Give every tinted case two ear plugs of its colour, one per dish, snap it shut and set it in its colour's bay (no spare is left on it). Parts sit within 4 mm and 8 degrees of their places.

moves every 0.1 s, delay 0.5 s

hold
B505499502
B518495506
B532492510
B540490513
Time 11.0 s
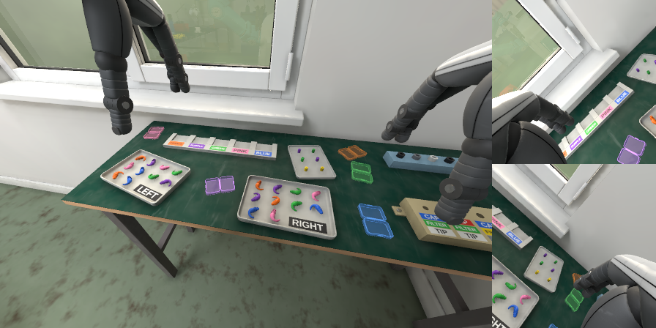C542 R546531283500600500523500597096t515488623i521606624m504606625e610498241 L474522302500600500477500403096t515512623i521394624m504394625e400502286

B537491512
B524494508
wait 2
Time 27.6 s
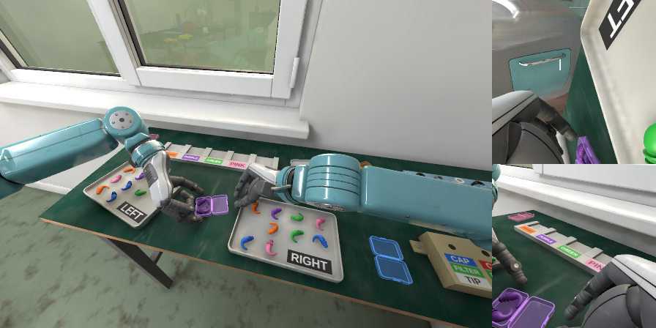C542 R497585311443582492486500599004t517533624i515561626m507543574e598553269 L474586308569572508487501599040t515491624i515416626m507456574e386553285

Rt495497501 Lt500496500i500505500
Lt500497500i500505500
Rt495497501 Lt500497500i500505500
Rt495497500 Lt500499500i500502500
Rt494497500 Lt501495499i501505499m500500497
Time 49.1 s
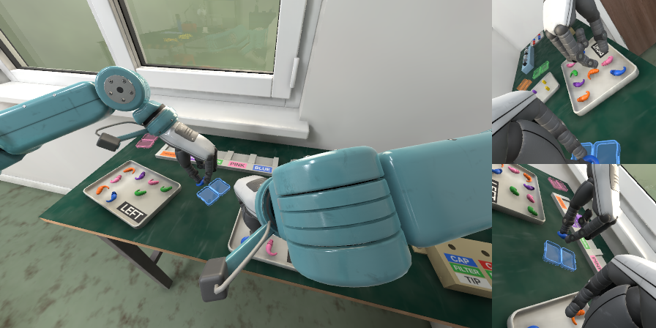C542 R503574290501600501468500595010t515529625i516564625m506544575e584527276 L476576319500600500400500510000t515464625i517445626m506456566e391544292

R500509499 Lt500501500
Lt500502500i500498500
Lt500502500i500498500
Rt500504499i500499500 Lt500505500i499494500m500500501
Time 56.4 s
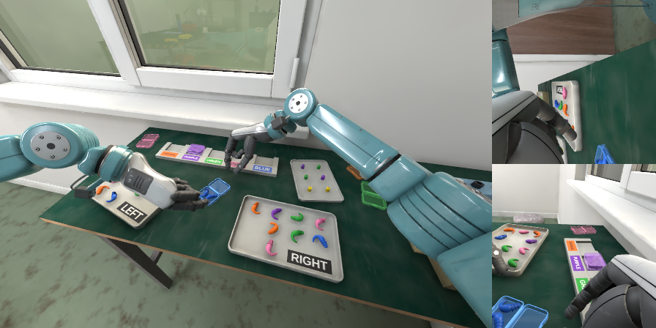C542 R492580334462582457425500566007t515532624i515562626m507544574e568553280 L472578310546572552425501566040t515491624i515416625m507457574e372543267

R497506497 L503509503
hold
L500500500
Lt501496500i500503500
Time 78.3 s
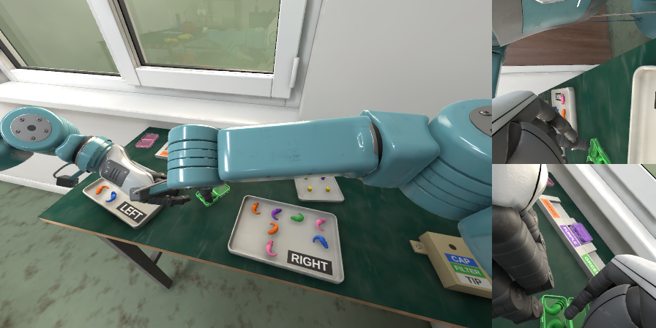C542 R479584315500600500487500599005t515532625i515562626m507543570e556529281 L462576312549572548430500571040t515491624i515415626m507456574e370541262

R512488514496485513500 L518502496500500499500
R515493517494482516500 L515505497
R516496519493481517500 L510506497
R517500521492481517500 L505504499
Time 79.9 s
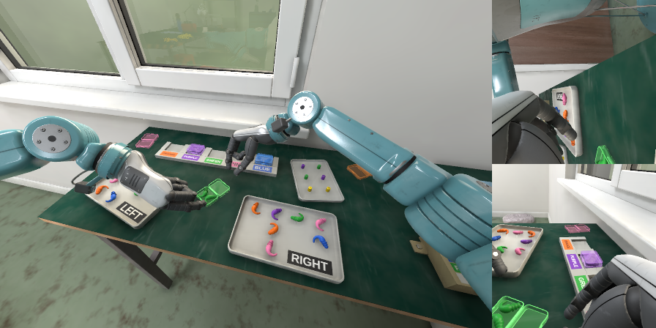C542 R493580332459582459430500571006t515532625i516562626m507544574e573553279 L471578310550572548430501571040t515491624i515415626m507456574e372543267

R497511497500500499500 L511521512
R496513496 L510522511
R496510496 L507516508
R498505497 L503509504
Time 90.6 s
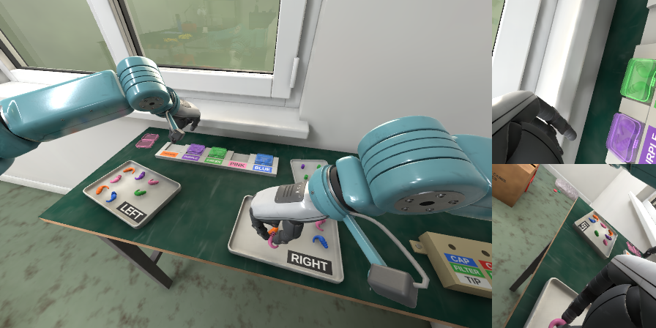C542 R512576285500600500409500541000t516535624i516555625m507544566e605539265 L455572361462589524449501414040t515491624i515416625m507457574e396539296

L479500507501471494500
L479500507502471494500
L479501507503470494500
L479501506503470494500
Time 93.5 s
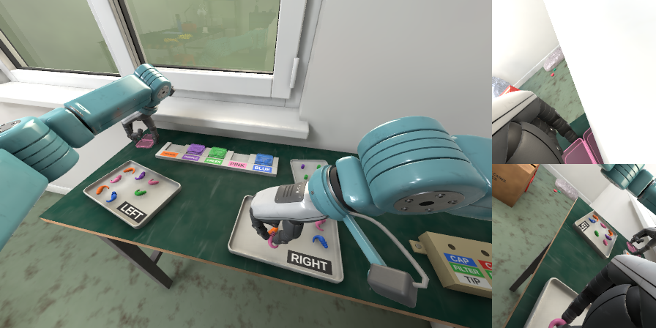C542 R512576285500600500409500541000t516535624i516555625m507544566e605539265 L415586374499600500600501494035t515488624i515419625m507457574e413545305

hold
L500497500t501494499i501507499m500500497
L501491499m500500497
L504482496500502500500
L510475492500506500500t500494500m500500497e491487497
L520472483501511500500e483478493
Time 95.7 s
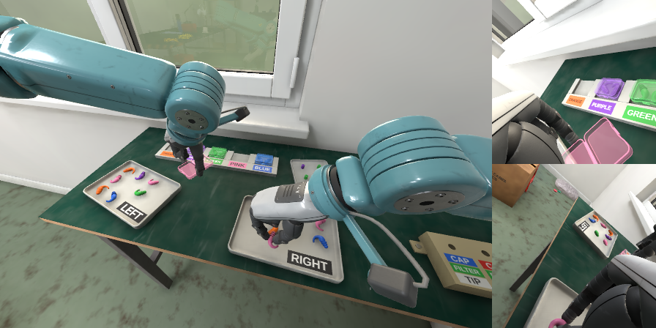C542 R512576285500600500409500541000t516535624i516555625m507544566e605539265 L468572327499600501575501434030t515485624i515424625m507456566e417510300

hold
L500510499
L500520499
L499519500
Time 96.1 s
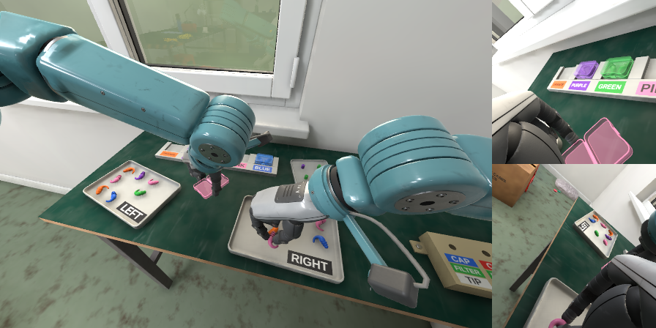C542 R512576285500600500409500541000t516535624i516555625m507544566e605539265 L478579318499600500572501431030t515485624i515424625m507456566e428508302

L499512500501500501500t500495500i500504500m500499500
L500506500t500498500i500502500m500499500
Lt500501500i500499500m500501500
Lt500502500i500499500m500501500
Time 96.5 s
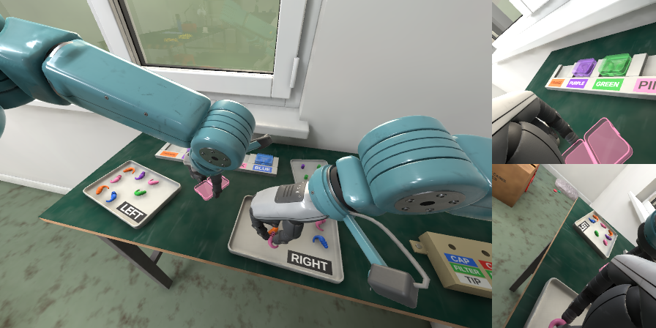C542 R512576285500600500409500541000t516535624i516555625m507544566e605539265 L478582317500600500572500431030t515485624i515424625m507456566e428509303

Lt500503500i500498500
Lt500503500i500498500
Lt500507500i500494500m500500501
Lt501508500m500500505
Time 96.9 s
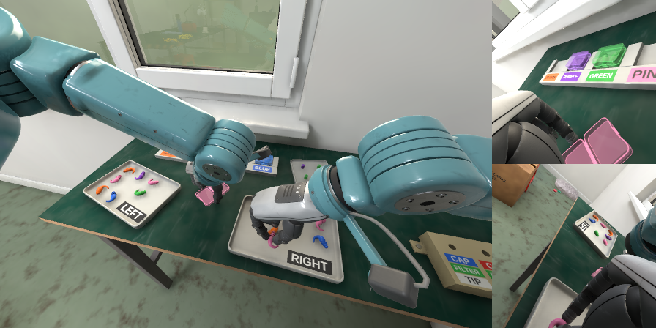C542 R512576285500600500409500541000t516535624i516555625m507544566e605539265 L478586318499600501572502431030t515485624i515423625m507456566e430512304

Lt501508500m500500506
Lm500500506
L500499500
L500494500
L499488500t500498500i500503500m500500501
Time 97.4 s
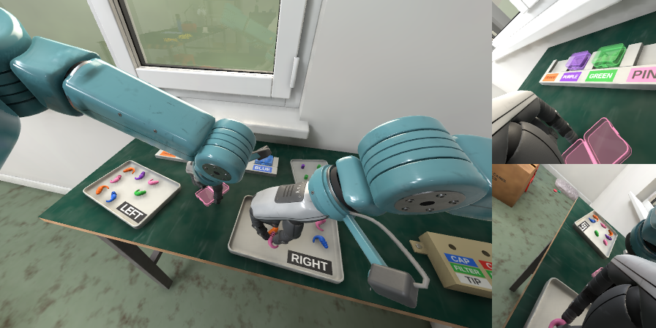C542 R512576285500600500409500541000t516535624i516555625m507544566e605539265 L478586318499600501572501431034t515487624i515419625m507457566e430512304

L496482501500504500500t500491500i500508500
R499499501500501500500 L492479502500510500500t500488500i500512500
R495496505500505500500 L486480503500517500500t500489500i500512500e467488487
R490493510500510500500 L481484504500523500500t500490500i500512500
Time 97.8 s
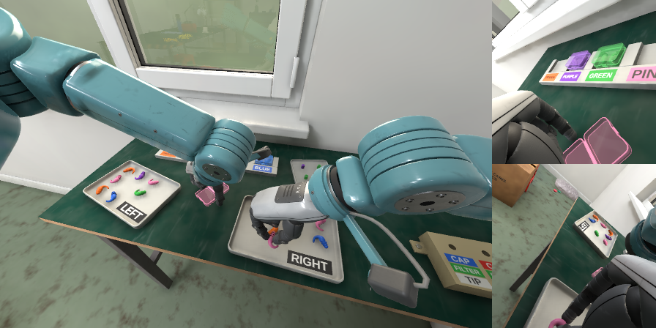C542 R512576285500600500409500541000t516535624i516555625m507544566e605539265 L478586317499600501572501431043t515494624i515416625m507457573e430512304

R483492515500514500500 L477488505500527500500t500491500i500506500
R478494520500518500500 L475491506499529500500t500491500i500505500
R475496523500521500500 L474492506499530500500t500499499i500504499
R474498524501523500500 L474494505500530500500t500497499i501508498m500500498e442529469
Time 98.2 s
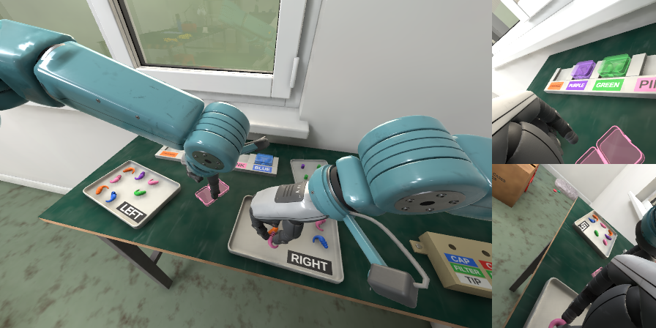C542 R512576285500600500409500541000t516535624i516555625m507544566e605539265 L476579318499600501567502426032t515487624i515423626m507457574e425509302

R474499525501524500500e463489516 L474496505500530500500t500497500i500501500m500500501
R473500526500524501500e461489514 L474497506500531500500t500498500i500501500m499500500
R473500525500524501500 L474496506500531500500t500496499i500503499m500499498
R473502525501523500500 L474498506500530500500t500501500i500498500m500499501
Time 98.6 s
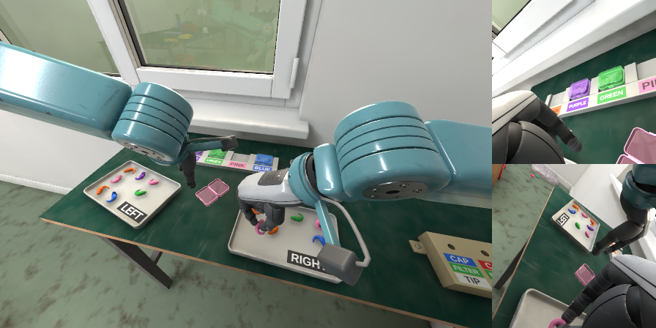C542 R505573291500600500419500559000t516535624i516555625m507544566e597536270 L467574320500600501535501406015t515476625i515434626m507457574e404510294

R474503524501522500500e457491507 L474499506500530500500t500498500i500501500m500500501
R476504522501521500500e459485503 L474499505500531500500t500496500i500502500m500500498
R481506518501517500500e466490501 L475499506500531500500
R486507513500512500500e475497500 L475500506501531501500t499501501i499496501m500500501
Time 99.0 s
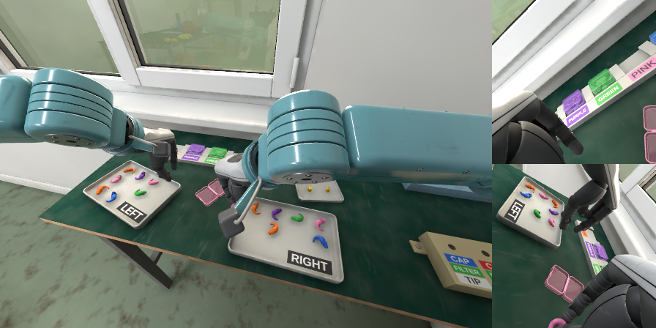C542 R494573302500600499444500583000t516535624i516555625m507544566e581531278 L456572322500600501490501400010t516473624i516438625m506457574e382522279

R493505507500506500500 L475501506501531501500m500500502
R498502502501502500500 L475501505500531501500m500500502
L475502505500531501500t500501500m500500501
L475502505500531500500
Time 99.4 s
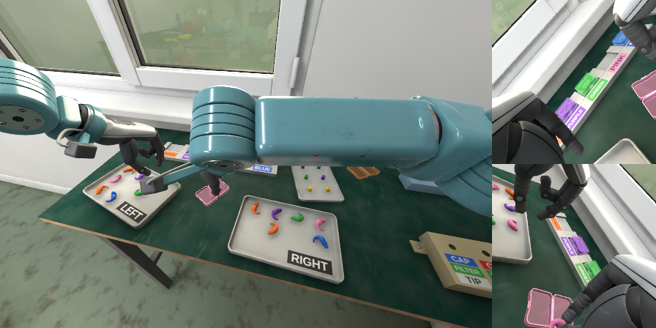C542 R483574312500600500474500597000t516535624i516555625m507544566e563527281 L445571325501600500448500414007t516470624i516439625m506456573e371534265

L475502506500531500500
L475502506500531501500
L476503505500530501500
L478504505501527501500
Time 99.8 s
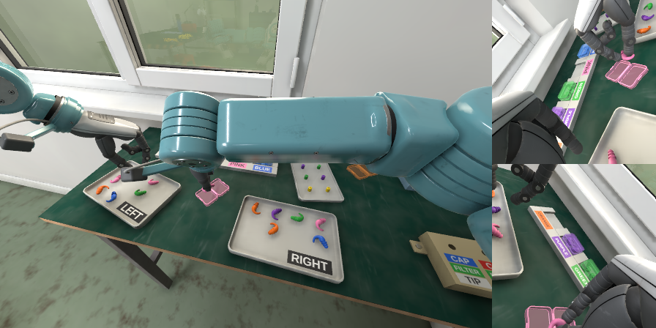C542 R479576316500600500486500599000t516535624i516555625m507544566e556526281 L434571327501600500416501446010t515471625i515436625m507456573e370537261

L482505504501522500500e508492516
L487505503500517500500e508492513
L493503502500509501500
L498502501500503501500
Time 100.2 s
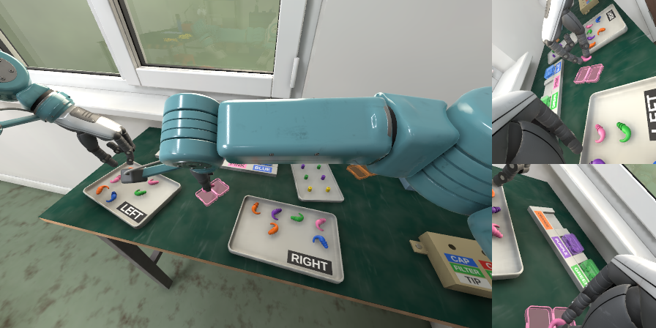C542 R479576316500600501485499599000t516535624i516555625m507544566e556526281 L423572330501600500401501488010t515471624i515436626m507456574e372535266

hold
hold
R499512499499500500500 L499515496500499501500
R498522499 L498529492
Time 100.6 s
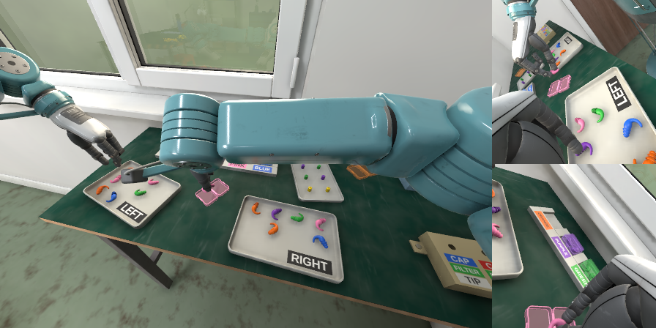C542 R479576316500600501485499599000t516535624i516555625m507544566e556526281 L416573331501600500402501519010t515471624i515436626m507456574e376532273

R498521499 L498529494
R499511500t500505499i500497499m500501499 L500518498t500497500i500503500
R501505500t500502500i500499500m500500499 L500508499t500495500i501506500
Rt500499500i500501500m500499500 Lt500495500
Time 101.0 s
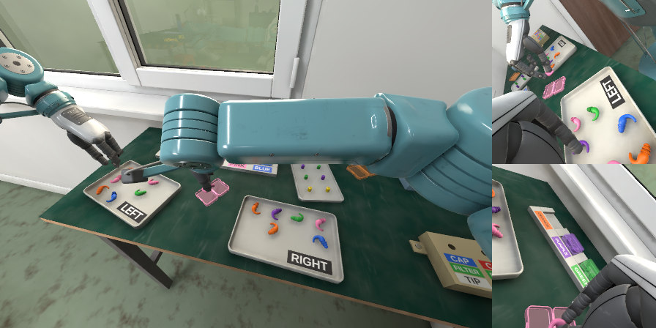C542 R479576316500600500485499599000t516535624i516555625m507544566e556526281 L415574332501600500403501524010t515471624i515436626m507456574e376531273

Rt500498500i500501500m500499501 Lt500495500i501506500
Rt500498500i500502500 Lt500495500i501506500
Rt500498500i500502500 Lt500495500i501506500
Ri500502500 Lt500498499i500503499
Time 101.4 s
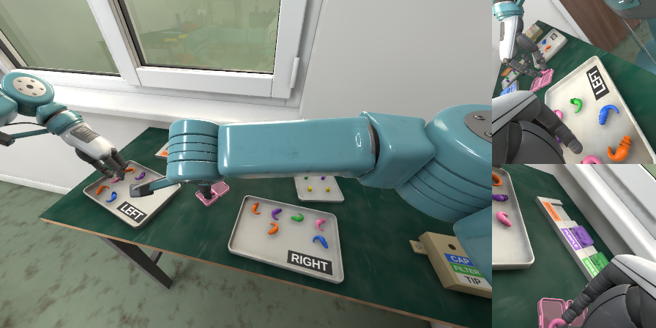C542 R479583316500600500485500599000t516535624i516555625m507544566e556530281 L414584329500600500403500524009t515471624i515436626m507456574e374535271

Ri499504500m500500502 Lt501495498i501506497m500500498
Rm500499503 Lt501494498i501506497m500500497
Rm500498504 Lt501492498i501507498m500500497
R500499500m500499503 Lm500500497
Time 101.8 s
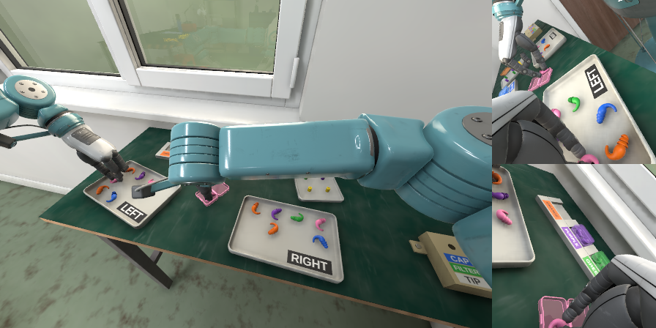C542 R479584316500600500485500599001t515534624i516557626m507543566e556531281 L414585329500600500403500524001t515465625i516442626m507456574e374535271

R500494500m500500502 L500496500m500500497
R500488500m500501502 L501490500m500500497
R502484502500497503500 L507482500
R505482506499494506500m499501502 L515476498500499500500m500500497
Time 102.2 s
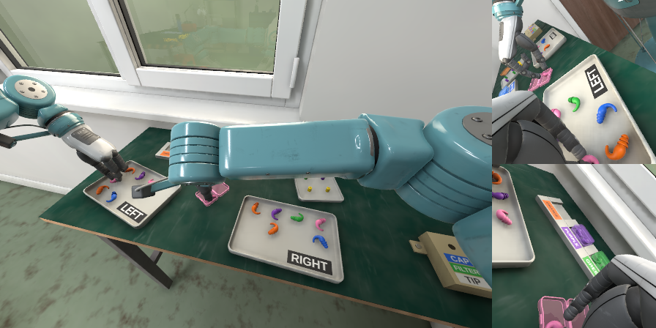C542 R479584316500600500485500599004t515532624i516560625m507543568e556531281 L414585329500600500403500524000t515464624i516445625m507456573e374535271

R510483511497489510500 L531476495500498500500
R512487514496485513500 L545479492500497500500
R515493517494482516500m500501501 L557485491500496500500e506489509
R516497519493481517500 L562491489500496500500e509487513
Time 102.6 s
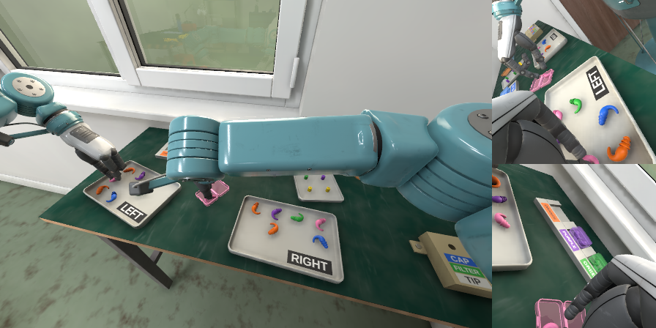C542 R479582316500600500485500599005t515532624i515561626m507542571e556530281 L414584329500600500403500524000t515463624i516445626m507456569e374535271

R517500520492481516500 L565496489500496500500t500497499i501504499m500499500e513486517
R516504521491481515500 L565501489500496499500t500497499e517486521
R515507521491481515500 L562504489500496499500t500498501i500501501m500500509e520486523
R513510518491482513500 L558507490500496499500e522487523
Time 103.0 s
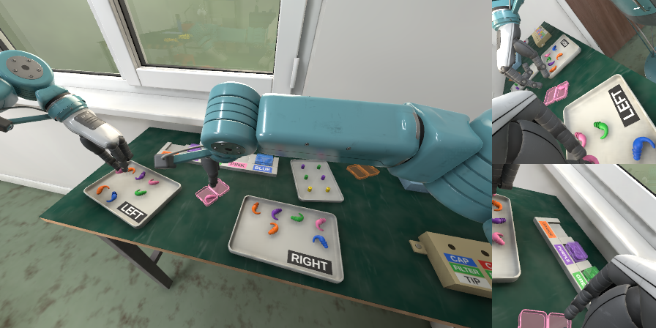C542 R482574320487599495471501596005t515532624i515562626m506543573e567532281 L427573327499600500402499521000t515463624i516445626m507456566e375532272

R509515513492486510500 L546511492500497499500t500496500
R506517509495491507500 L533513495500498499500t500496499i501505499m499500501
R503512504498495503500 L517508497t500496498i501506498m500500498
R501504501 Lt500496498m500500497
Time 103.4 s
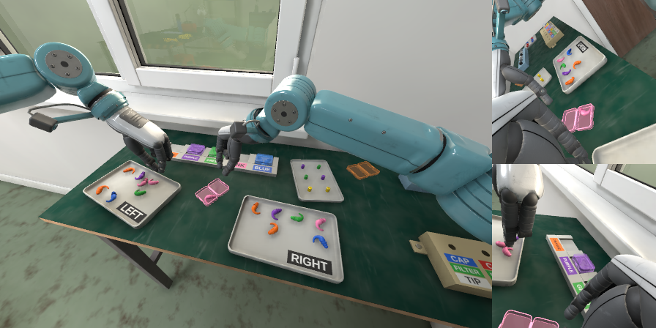C542 R488574327468592477445502583006t515532624i515562626m506544574e577543279 L454571322499600500401499515000t516460624i517449625m507456565e381526279

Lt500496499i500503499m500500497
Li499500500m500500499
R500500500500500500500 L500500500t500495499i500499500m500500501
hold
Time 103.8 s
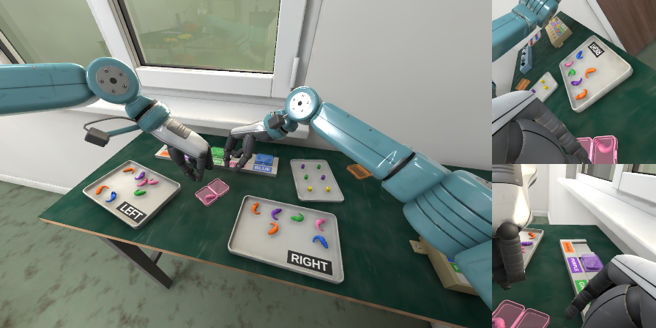C542 R492578332460583460430501571006t515532624i515562626m506544574e572552280 L472574319499600500401499511000t515459625i517447626m507456574e390522288

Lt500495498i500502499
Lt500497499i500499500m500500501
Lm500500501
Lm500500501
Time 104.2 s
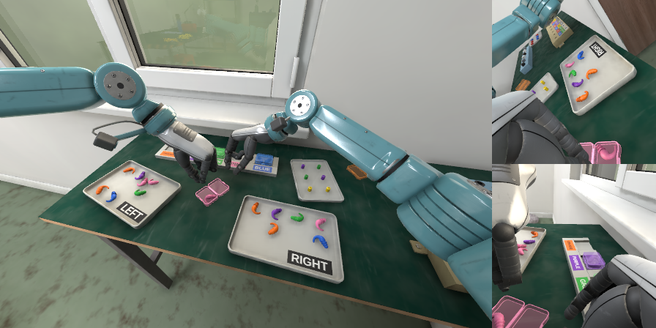C542 R492580333460582458428500569006t515532624i515562626m506544574e571553280 L475575319499600500401499510000t515461625i517450625m506456571e391522288

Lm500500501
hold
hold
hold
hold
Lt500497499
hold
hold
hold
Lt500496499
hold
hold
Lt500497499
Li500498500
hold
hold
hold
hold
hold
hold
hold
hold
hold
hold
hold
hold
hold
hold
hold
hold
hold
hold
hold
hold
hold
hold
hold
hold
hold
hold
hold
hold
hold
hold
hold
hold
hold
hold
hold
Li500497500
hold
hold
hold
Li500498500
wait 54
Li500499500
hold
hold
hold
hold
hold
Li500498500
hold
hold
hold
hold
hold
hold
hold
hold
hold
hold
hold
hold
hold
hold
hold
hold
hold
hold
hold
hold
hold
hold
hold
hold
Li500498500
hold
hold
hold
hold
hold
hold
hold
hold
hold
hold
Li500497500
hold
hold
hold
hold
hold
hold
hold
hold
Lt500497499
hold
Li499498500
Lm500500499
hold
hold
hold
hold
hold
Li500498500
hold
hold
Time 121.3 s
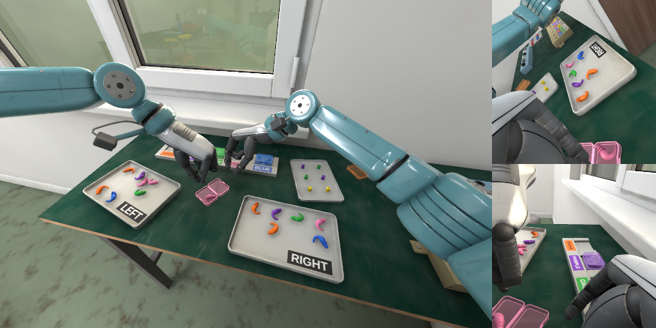C542 R492580333460582458428500569006t515532624i515562626m506544574e571553280 L475575318499600500401499510000t515461625i518450625m506456573e390522288

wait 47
L495498501500506500500t500498499i500497500
L488496503500513500500t500503499i499492501m500500501
L482496504500520500500t500510500i498485502
L479497504500525500500t500512500i498481502m500500502
L476498505500528500500t500509500i498484500m500500501
L474499506500530500500t500504500i499490499e508500507
L473499506500530500500i500499497
L473499506500531501500t501499500
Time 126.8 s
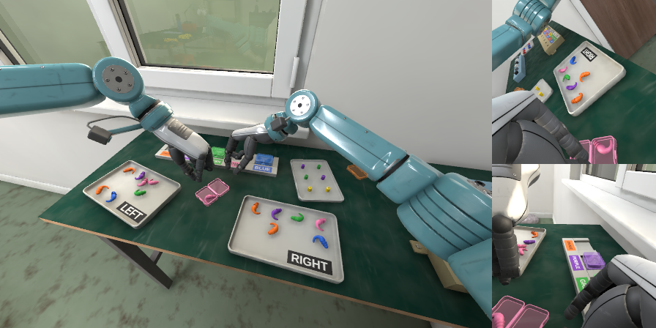C542 R492580333460582458428500569006t515532624i515562626m506544574e571553280 L473575319499600500402499519000t515462624i517449625m506456573e390523289

L473501506500531501500t500499500
L474501506500531501500t500499500i499500500
L474501506500530501500t500499500e510497506
L476501505500527501500
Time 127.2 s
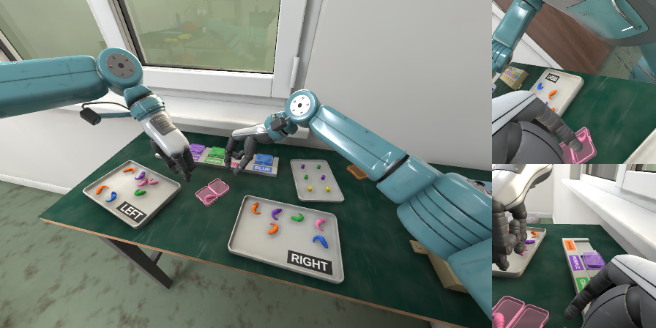C542 R492580333460582458428500569006t515532624i515562626m506544574e571553280 L463574321500600500417500556014t514473624i515433627m506456574e392525291

L480500505500522501500
L485501504500517500500
L492501502500510500500
hold
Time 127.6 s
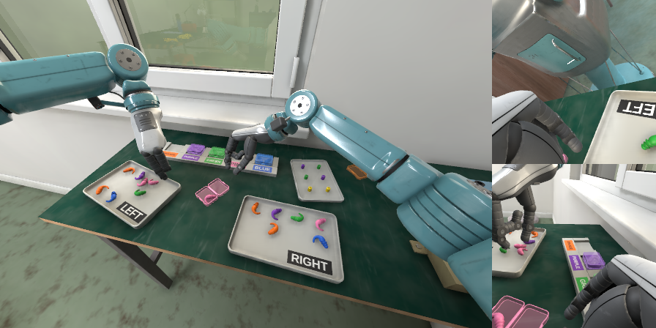C542 R492580333460582458428500569006t515532624i515562626m506544574e571553280 L450574324501600500456500590012t515472624i515434625m506456574e396526295

hold
L496516499501500501500
L493531499
L494529499t500499500
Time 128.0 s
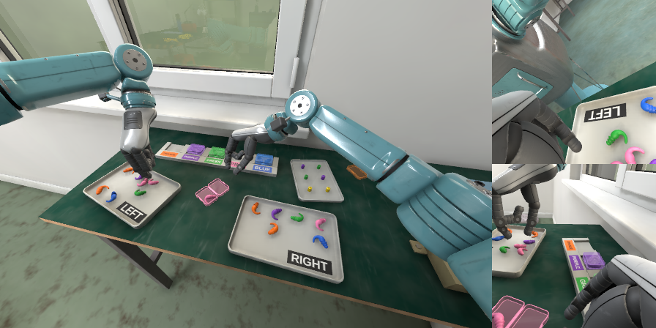C542 R492580333460582458428500569006t515532624i515562626m506544574e571553280 L442574326501600500484501599012t515472624i515434626m506456574e399526296

L498518500t500498500i500502500
L500508500t500496500i500504500
Lt500496500
Lt500496500i501504500
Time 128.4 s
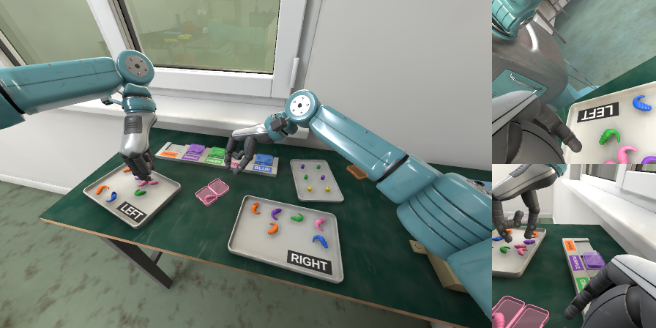C542 R492580333460582458428500569006t515532624i515562626m506544574e571553280 L440578326500600500486500599012t515472624i515434626m506456574e399527297

Lt500496500i501505500
Lt500496500i501504500
L500500500t500496500i500504500
Lt500496500i500505500
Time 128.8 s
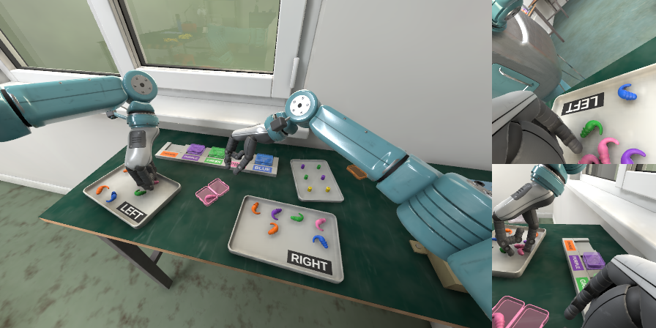C542 R492580333460582458428500569006t515532624i515562626m506544574e571553280 L440585326500600500486500599008t515469624i515436626m506456574e398531296

Lt500501500i500503500
Lt500497499i501504498m500500499
L500500500t500494498i501506497m500500497
L500496500t501492498i501506498e501494500
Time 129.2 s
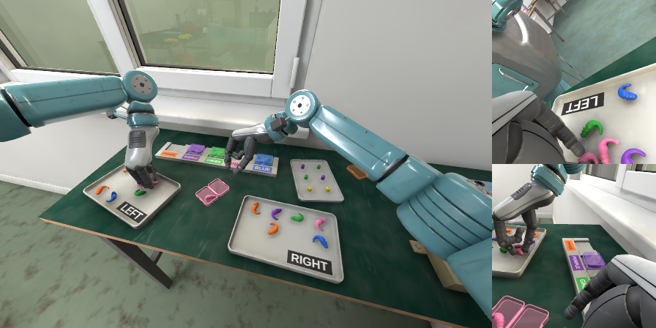C542 R492580333460582458428500569006t515532624i515562626m506544574e571553280 L440585326500600500486500599001t515465624i516441626m506456574e398531296

L501490500m500500497
L505483499500496500500m500500497
L509479498500490500500i501507498m500500497
L516479497500482500500m500500497
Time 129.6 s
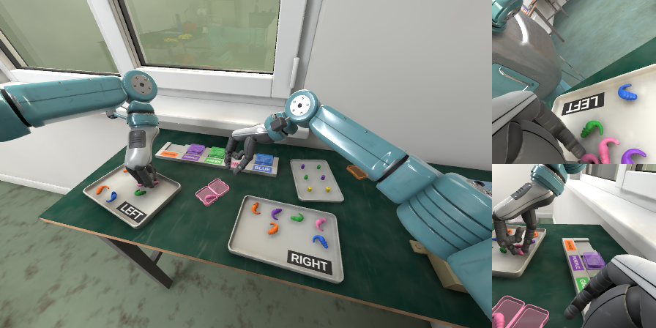C542 R492580333460582458428500569006t515532624i515562626m506544574e571553280 L440585326500600500486500599000t515465624i516443626m506456574e398531296

L522483496500476500500
L527489495500472500500i501506498m500500497
L529492495500469500500e493493493
L530495495500468500500
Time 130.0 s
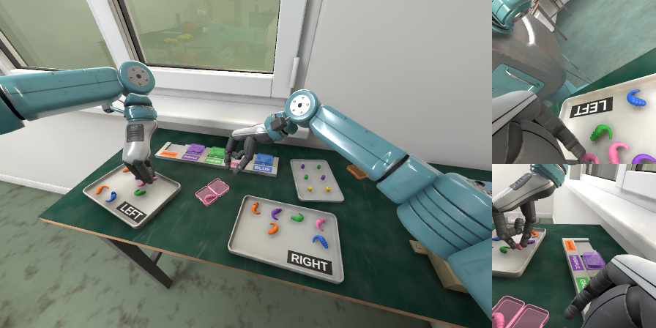C542 R492580333460582458428500569006t515532624i515562626m506544574e571553280 L441580325500600500481500598000t515463624i516443626m506456570e398528296

L529497494500468500500
L529500495500468499500
L530502495500468499500
L529504495500469499500e493496493
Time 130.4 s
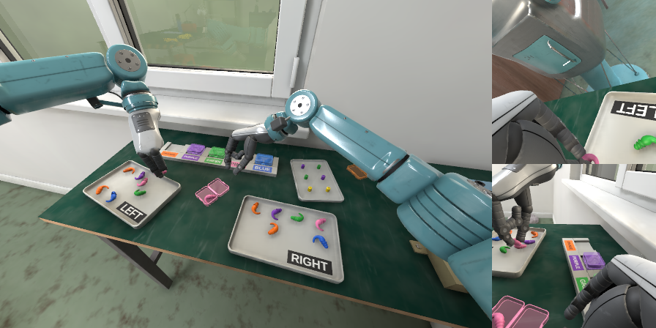C542 R492580333460582458428500569006t515532624i515562626m506544574e571553280 L451574323499600500447499585000t515463624i516444626m507456566e396526294

L527505495500472499500e495494494
L521507496500477499500e497495496
L515507496500483499500
L508505498500490500500
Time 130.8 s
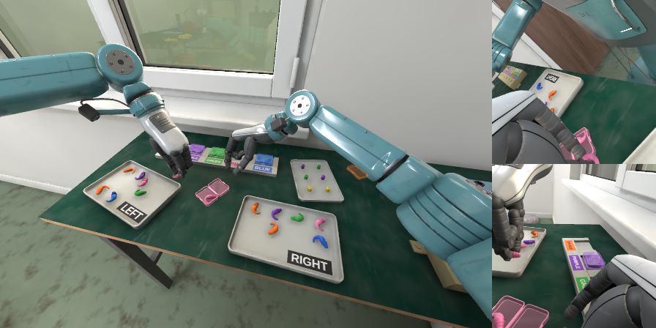C542 R492580333460582458428500569006t515532624i515562626m506544574e571553280 L462573321498600500417499556000t515463624i516444625m507456566e393525291

L503502500
hold
hold
hold
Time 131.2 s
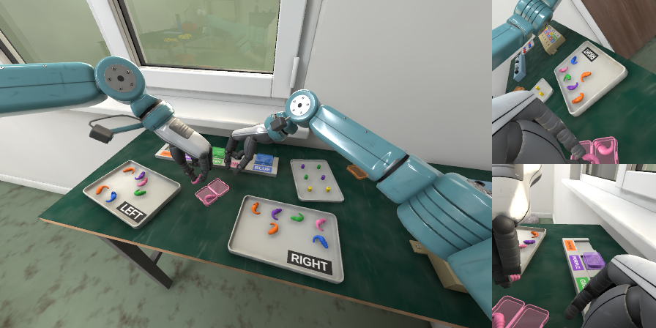C542 R492580333460582458428500569006t515532624i515562626m506544574e571553280 L474575319499600499401499516000t515463624i516444625m507456566e391523289

hold
L500512499501501500500
L500523499501501499500
L499521500
L499512500t501495499i501504499
L500505499t500498500i500501500
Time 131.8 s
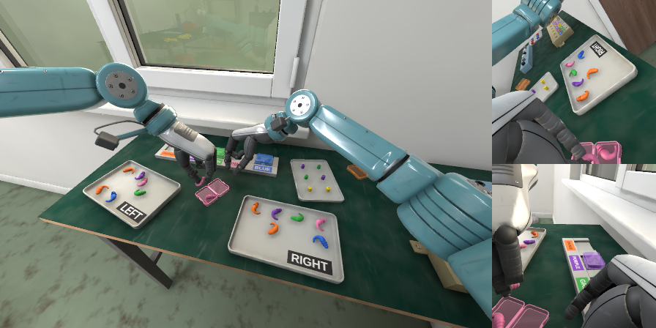C542 R492580333460582458428500569006t515532624i515562626m506544574e571553280 L475576319499600499401499510000t515463624i516444625m507456566e391522289

Lt500501500i500499500
Lt500502500
Lt500502500i500498500
Lt500502500i499497500
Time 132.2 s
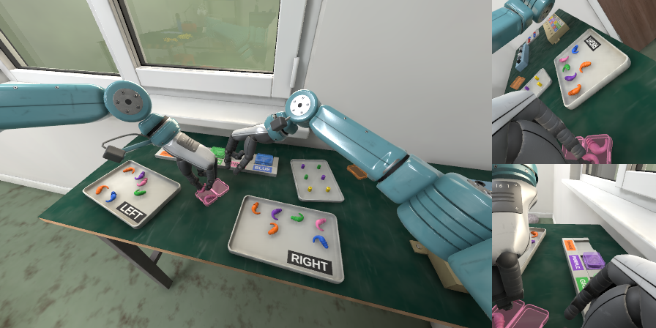C542 R492580333460582458428500569006t515532624i515562626m506544574e571553280 L475582318500600500401500511000t515463624i516444625m507456566e390525289

Lt500503500i499497500
Li499497500m500500502
Lm500499504
Lm500500504
